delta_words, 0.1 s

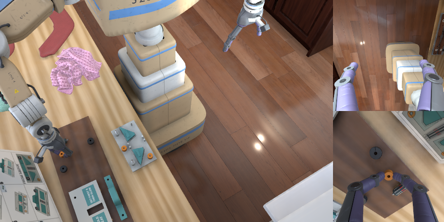R -390 1022 418, 0 100 0, -94 0 34, 14, tips 0 -15 146, 0 16 146. L 264 807 759, 0 100 0, -87 0 -50, 126, tips 0 75 146, 0 -74 147. Base. Camera 1778, -1 86 50, 100 1 0

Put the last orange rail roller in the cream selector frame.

R right 13 up 24 away 7 tipaway 0 close 14t500513495i500482493 L right 0 tipaway 0 B500500500
